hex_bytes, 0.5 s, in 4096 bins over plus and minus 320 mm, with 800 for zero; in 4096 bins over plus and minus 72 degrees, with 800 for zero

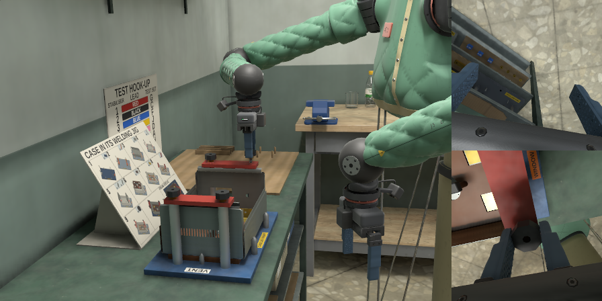R 56 370 1443, 0 100 0, 25 0 97, 31. L 252 480 962, 0 100 0, 18 0 -98, 110. Base. Camera 583, -1 24 97, 100 4 0

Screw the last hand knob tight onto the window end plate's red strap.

7FC8008388008007F3FEE800800800800800800000800800800
